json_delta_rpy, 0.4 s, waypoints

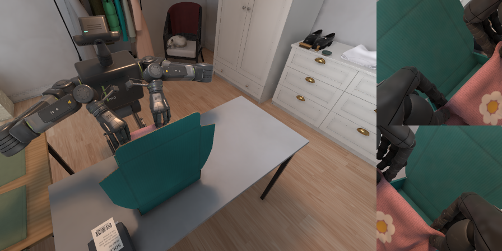R 462 -85 225, 19 10 -98, 93 29 21, 2, tips 15 32 124, 22 49 125, 2 49 127, -13 47 122, -28 49 109. L 463 57 225, 20 -10 -97, -93 30 -22, 2, tips 16 -31 124, 21 -48 125, 8 -49 126, -12 -47 121, -28 -49 109. Base. Camera 1006 -141 782, -59 39 -71, 56 83 -1

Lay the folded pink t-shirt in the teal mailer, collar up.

{"right": {"position": {"x": 15.1, "y": -0.3, "z": -26.6}, "rotation": {"roll": 0.6, "pitch": -1.6, "yaw": 0.0}, "grip": 0.00, "thumb": {"thumb_x": 3.2, "thumb_y": 28.3, "thumb_z": -11.3}, "index": {"index_x": -3.3, "index_y": -17.2, "index_z": -7.2}, "middle": {"middle_x": 2.8, "middle_y": -9.7, "middle_z": -5.4}, "ring": {"ring_x": 0.0, "ring_y": 0.4, "ring_z": -0.1}, "little": {"little_x": 0.1, "little_y": 0.0, "little_z": 0.0}}, "left": {"position": {"x": 14.2, "y": 0.7, "z": -26.9}, "rotation": {"roll": 0.8, "pitch": 0.7, "yaw": 0.5}, "grip": 0.00, "thumb": {"thumb_x": 2.4, "thumb_y": -28.4, "thumb_z": -11.2}, "index": {"index_x": -1.3, "index_y": 16.6, "index_z": -7.9}, "middle": {"middle_x": -3.2, "middle_y": 9.7, "middle_z": -5.8}, "ring": {"ring_x": 0.0, "ring_y": 0.1, "ring_z": 0.0}, "little": {"little_x": 0.6, "little_y": 0.5, "little_z": 0.0}}, "base": {"forward": 0.0, "left": -0.2, "turn_left": 0.0}}
